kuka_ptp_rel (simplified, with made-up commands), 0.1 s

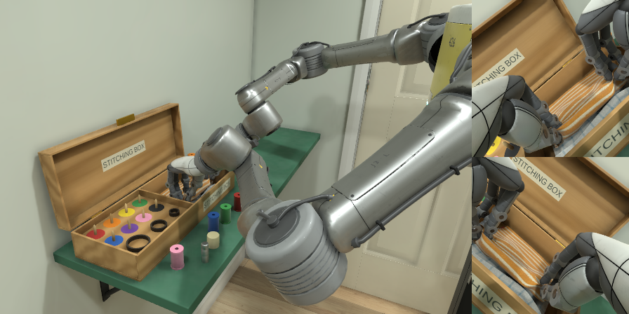R joints 69 38 -80 99 -155 68 -93, 654 -38 51, 21 3 -98, 97 8 21, 0, tips 18 45 133, 24 59 135, 6 59 135, -11 54 132. L joints 40 40 -62 107 12 -59 63, 667 98 51, 19 -8 -98, -94 29 -20, 0, tips 17 -42 135, 26 -54 135, 6 -54 136, -12 -51 132. Torso joints 741. Base. Camera 296 808 498, 29 -87 -39, -95 -32 3

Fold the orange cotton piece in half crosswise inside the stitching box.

R: PTP_REL {A1 0.10, A2 -0.02, A3 0.01, A4 -0.21, A5 0.56, A6 -0.09, A7 -0.29}
R: SET_thumb({thumb_x -0.5, thumb_y -5.5, thumb_z 2.5})
R: SET_index({index_x 0.6, index_y 2.6, index_z 1.6})
R: SET_ring({ring_x 0.0, ring_y 2.5, ring_z 0.0})
L: PTP_REL {A1 0.20, A2 -0.04, A3 -0.08, A4 -0.07, A5 0.36, A6 -0.20, A7 -0.11}
L: SET_thumb({thumb_x -0.5, thumb_y 4.5, thumb_z 2.0})
L: SET_index({index_x 0.7, index_y -2.9, index_z 1.3})
L: SET_middle({middle_x 0.2, middle_y -2.0, middle_z 0.6})
